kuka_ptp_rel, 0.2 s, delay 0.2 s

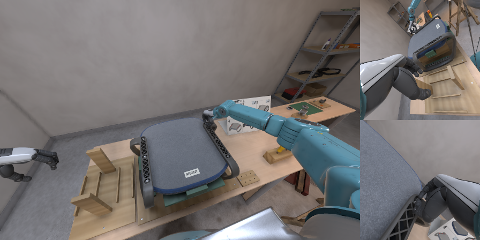R joints 60 47 -71 67 62 -40 19, 597 -358 250, 2 2 -100, 100 9 2, 0, tips 18 35 106, 19 55 108, 7 44 67. L joints 70 77 -72 94 116 -65 -58, 424 372 386, 0 0 -100, -39 92 0, 50, tips 15 -14 124, 21 -79 125, 4 -79 125. Torso joints 494. Base. Head -17 41. Camera 102 -25 787, 72 -22 -66, -30 -95 0

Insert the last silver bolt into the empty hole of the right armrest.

R: GRIP(4.9)
R: SET_thumb({thumb_x -0.1, thumb_y -2.7, thumb_z 0.0})
R: SET_index({index_x -1.0, index_y 3.9, index_z 0.1})
R: SET_middle({middle_x 0.1, middle_y 0.0, middle_z 1.1})
L: GRIP(50.0)
